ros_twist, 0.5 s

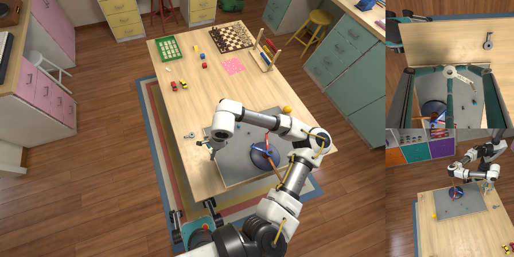R 459 -194 142, 0 1 -100, 85 -53 0, 32, tips 0 -23 198, 20 12 199, -18 11 199. Base. Camera 263 -25 927, 40 -13 -91, -31 -95 -1

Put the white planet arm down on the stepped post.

twist: {linear: {x: -0.064, y: -0.206, z: 0.022}, angular: {x: 0.00, y: 0.00, z: -0.71}}
gripper: {position: 0.018}
thumb: {thumb_x: 0.000, thumb_y: 0.000, thumb_z: 0.000}
index: {index_x: 0.000, index_y: 0.000, index_z: 0.000}
middle: {middle_x: 0.000, middle_y: 0.000, middle_z: 0.000}
cmd_vel: {linear: {x: 0.000, y: 0.000}, angular: {z: 0.000}}
